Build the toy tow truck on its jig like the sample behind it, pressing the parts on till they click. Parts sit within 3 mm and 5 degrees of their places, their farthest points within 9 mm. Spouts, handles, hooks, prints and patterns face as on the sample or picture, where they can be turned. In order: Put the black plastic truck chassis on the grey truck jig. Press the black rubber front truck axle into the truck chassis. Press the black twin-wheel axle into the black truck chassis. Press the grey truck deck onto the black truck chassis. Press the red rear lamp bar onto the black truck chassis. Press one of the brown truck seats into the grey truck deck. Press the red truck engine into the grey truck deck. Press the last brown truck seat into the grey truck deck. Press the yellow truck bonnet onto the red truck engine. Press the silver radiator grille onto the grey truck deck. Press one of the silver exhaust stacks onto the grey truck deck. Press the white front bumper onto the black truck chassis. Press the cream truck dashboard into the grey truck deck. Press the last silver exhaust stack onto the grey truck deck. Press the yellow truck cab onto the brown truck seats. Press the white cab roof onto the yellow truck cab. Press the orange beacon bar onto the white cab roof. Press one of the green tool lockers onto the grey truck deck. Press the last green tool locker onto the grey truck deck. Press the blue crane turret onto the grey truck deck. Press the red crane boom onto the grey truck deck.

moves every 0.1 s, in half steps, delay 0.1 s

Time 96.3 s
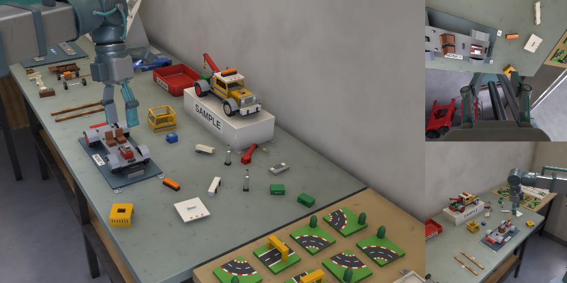C532 R452617459510596476581478446058e432561452

R529500438503394526500
R529500438502394523500
R531500439503394521500
R531506439504392520500
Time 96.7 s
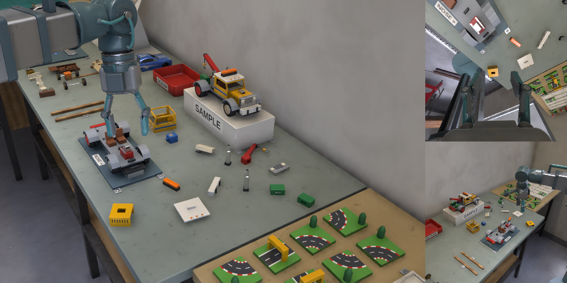C532 R457617448507598483600493502058e437560439

R531516439504392520500
R531538439505392518500
R530560441506392516500
R530582441509392513500
